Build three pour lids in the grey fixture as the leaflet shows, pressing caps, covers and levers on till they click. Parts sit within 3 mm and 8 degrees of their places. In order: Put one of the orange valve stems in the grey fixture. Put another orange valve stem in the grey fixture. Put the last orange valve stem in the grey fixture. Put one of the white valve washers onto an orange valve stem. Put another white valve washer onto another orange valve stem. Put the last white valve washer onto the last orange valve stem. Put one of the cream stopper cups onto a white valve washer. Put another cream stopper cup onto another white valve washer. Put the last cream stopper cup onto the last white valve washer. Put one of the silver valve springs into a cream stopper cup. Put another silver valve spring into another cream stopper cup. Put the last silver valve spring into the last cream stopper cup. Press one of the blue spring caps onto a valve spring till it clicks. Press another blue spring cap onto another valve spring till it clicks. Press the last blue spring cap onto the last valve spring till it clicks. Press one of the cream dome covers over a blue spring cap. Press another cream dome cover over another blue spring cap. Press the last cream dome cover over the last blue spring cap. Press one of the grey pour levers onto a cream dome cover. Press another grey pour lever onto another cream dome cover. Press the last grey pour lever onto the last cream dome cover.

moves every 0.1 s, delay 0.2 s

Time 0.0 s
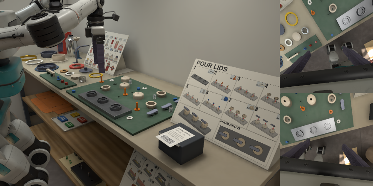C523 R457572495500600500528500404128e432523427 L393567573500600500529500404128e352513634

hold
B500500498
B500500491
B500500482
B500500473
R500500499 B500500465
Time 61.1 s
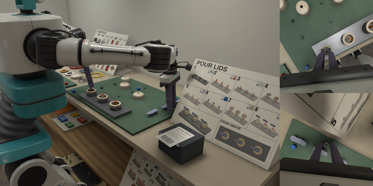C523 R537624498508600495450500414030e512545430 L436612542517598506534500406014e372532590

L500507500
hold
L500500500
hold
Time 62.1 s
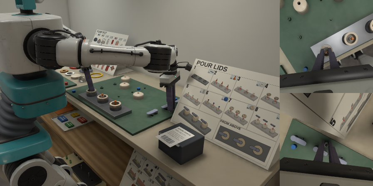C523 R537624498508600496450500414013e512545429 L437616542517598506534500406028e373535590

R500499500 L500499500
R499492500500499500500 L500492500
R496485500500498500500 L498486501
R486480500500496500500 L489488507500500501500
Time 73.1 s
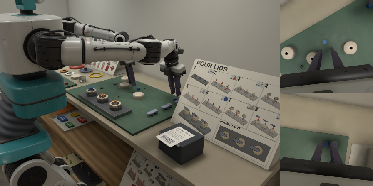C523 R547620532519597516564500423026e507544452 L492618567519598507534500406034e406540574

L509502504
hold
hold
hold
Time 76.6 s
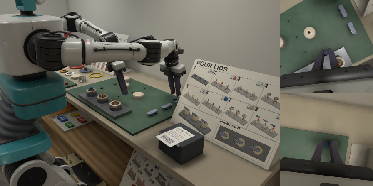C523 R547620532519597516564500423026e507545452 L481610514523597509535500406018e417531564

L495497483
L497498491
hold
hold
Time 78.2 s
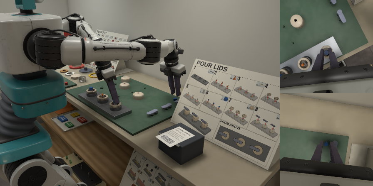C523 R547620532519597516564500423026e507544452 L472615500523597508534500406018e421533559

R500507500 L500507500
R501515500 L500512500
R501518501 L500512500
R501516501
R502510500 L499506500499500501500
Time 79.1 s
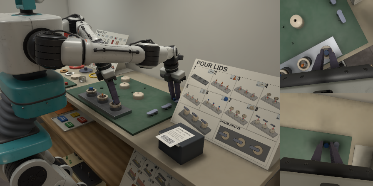C523 R548627532518597516564500423026e506548453 L473615500523597508534500406018e421534559

hold
R500500500500500500483 L500501500500500500540
L500501500500500500540
L500501500500500501540
L500501500500500501540
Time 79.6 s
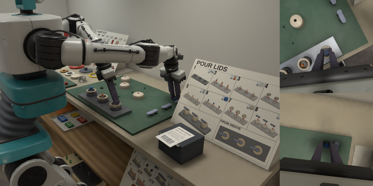C523 R548627532518597516564500424026e506548453 L473615500524597508534500406018e421534559

L499501500500500500540
L500500500500500500537
hold
hold
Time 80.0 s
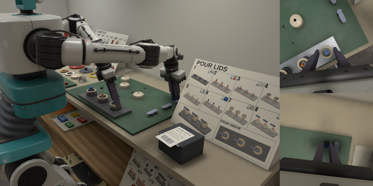C523 R548627532518597516564500424019e506548453 L472615500523597508534500406058e421534559

hold
hold
L500498500
L500491500
L500484503
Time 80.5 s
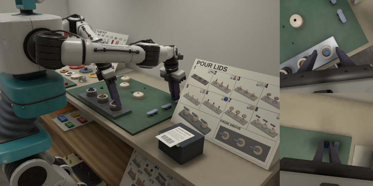C523 R548627532518597516564500424019e506548453 L473615500523597508534500406074e421534559

L501485517499500501500
R499499500 L502490533499500502500
R496494500 L503497545499500503500e478497525
R491487499 L503503551499500504500e477500524
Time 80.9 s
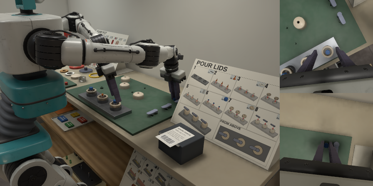C523 R548627532518597516564500424019e506548453 L473610503522597508534500406074e419531561

R479485498500498500500 L503506553499500505500e478502521
R466488498499496500500 L503506553498500505500
R456490496499496500500 L504505552498500505500
R450490496500495501500 L504506552499500505500
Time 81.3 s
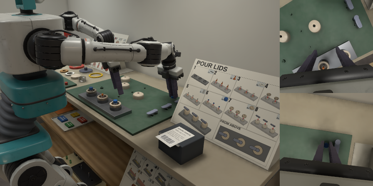C523 R543622532519597517565500424019e508545449 L474611524516598506534500406074e409531572

R448491496500494501500e503491492 L503506552499500505500
R448492496499494501500e502489495 L503506553499500505500
R448492496499494501500e500493500 L503506553499500504500
R447493496499494501500e500496501 L503506551499500504500
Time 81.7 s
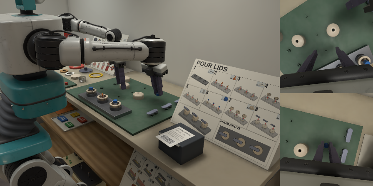C523 R525619530518597518570500429019e510542444 L476613544510599503534499406074e403534577

R448490497500494501500 L503503547500500503500
R448493496499493501500 L502506539500500503500
R448490497500493501500 L503502530500500502500
R447492496500494501500 L502503520
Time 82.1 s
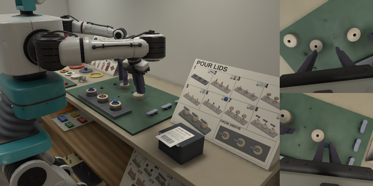C523 R499615529516597519577500436019e510539444 L477615569502600500534499406074e402538578

R448492496500494501500 L501502511
R449492497499494501500 L500501504501500500500e503495499
R454492497499495500500 Le501495500
R461493497500496500500
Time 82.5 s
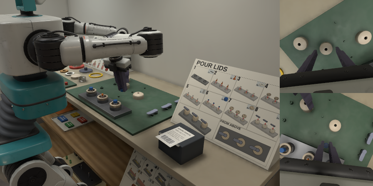C523 R476611527514597521583500444019e508537450 L478616579500600499534499406074e404539576

R471496497
R480496499500498501500
R489498499
hold
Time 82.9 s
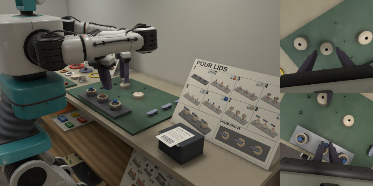C523 R459608526513597521586500449019e504536459 L478616579500600500534500406074e404538576

hold
hold
R497503495
R495507489
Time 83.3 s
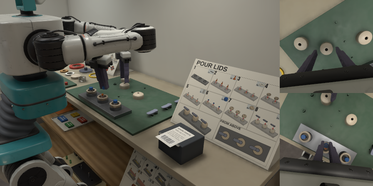C523 R457607526512597521587500450019e503535460 L478616579500600500534500406074e404538576

R495511489
R497514493
R499514497
R500511499
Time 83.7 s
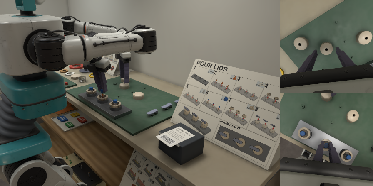C523 R455610523512597522587501450019e504537460 L478616579500600500534500406074e404538576

R500507499
R500502500
hold
hold
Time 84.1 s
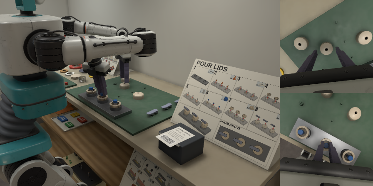C523 R455614522512597522587501450019e504539459 L478616579500600500534500406074e404538576

R500507500 L500506500
R500512500 L500513500
R500512499 L500520500
R500511499 L500522501
R500506499 L500520501
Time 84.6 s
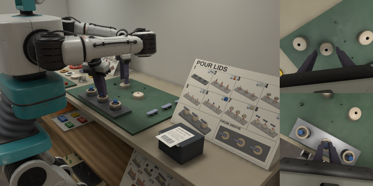C523 R455615522512597522587500450019e504540460 L478619579500600500534500406074e404539576

R500502499 L501514501
R500501499 L501507500
L500501500
hold
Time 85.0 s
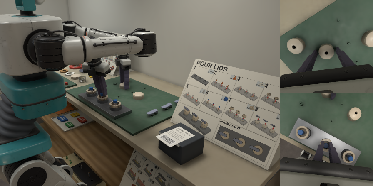C523 R455615522512597522587501450019e504540460 L478627579500600500534500406074e405544575

hold
R500501499499500500540 L500500500500500500474
R500501499499500500540
R500501499500500500540
R500500500500500500540
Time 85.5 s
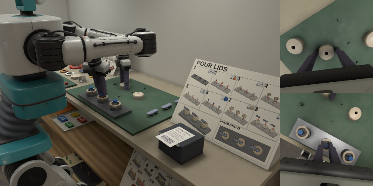C523 R455615522512597522587500450019e504540460 L478627579500600500534500406074e404544575

R500499500500500500526
hold
R500500501
hold
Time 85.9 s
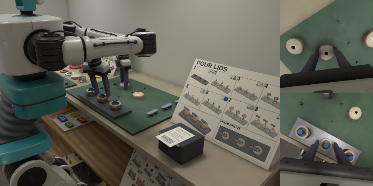C523 R454615522512597521587500450064e504540460 L478627579500600500534500406058e404544575

R500499500
R500492500
R502486501
R513487506498500501500
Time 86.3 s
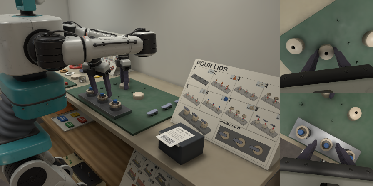C523 R454614522512597521587500450074e504539460 L478627579500600500534500406058e404544575

R525493511497500502500 L500499500
R535499516495500503500 L499493498
R540505518494500503500 L495486495
R541507519494500503500 L486484487
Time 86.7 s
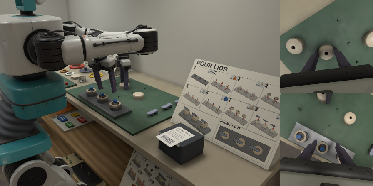C523 R460610524511598519587501450074e505537457 L478627579500600500534500406058e404544575

R542508519494500503500 L478484479
R542508519494500503500 L472484472e478484515
R541508519494500503500 L467484468
R536507517495500502500 L465485466
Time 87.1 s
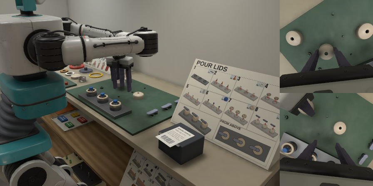C523 R480613533504600508587500450074e505539457 L471620572501600501534501406058e398540580

R530507514496500501500 L465486466
R523505510498500500500 L465485466
R516503507499500500500 L466485466e483488506
R508501504 L469487470
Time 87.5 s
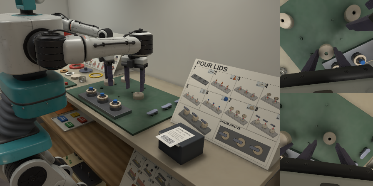C523 R495616540500600500587500450074e501541464 L456613558501600501534500406058e388534585

L474490475
L480492481
L487494486
L493497493
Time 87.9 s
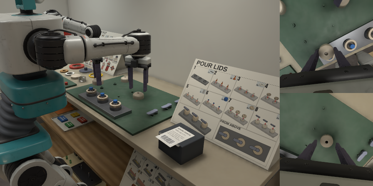C523 R498616541500600500587500450074e499541467 L443608546501600501534500406058e382530587

hold
hold
hold
L494502498
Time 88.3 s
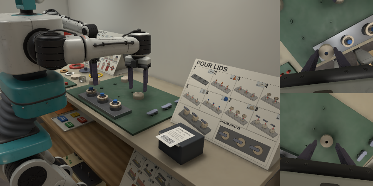C523 R498616541500600500587500450074e499541466 L441607544500600500534500406058e381529588

L489505496
L488510496
L491514497
L495515498
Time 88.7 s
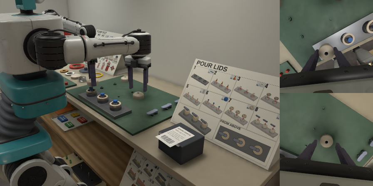C523 R498616541500600500587500450074e499541466 L438608543500600500534500406058e379530588

L498514499
L500512500
L500511500
L500507500
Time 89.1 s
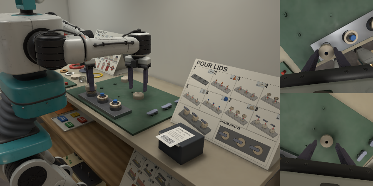C523 R498616541500600500587500450074e499541466 L436615542500600500534500406058e378533589

hold
hold
R500507501 L500507500
R500513501 L500512500
R501519501
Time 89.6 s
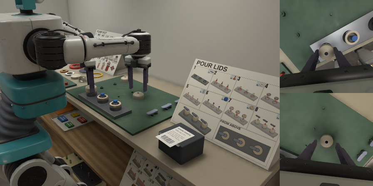C523 R498616541500600500587500450074e499541466 L436617542500600500534500406058e379535589

R502522501
R501520500 L499505500499499500500e499500500
R500514500 L499501500e499496500
R501506501 L499500500e501498499
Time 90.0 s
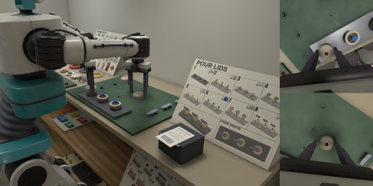C523 R498623541500600500587500450074e498545467 L436617542501600501533500406058e379535589

hold
R500500500 L500500500
hold
hold
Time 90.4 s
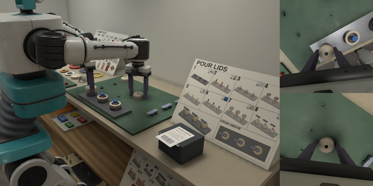C523 R499627541500600500587500450074e498547467 L436617542501600500534500406058e379534589

hold
L500501500
hold
hold
R500501500500500500474 L500501500500500500516
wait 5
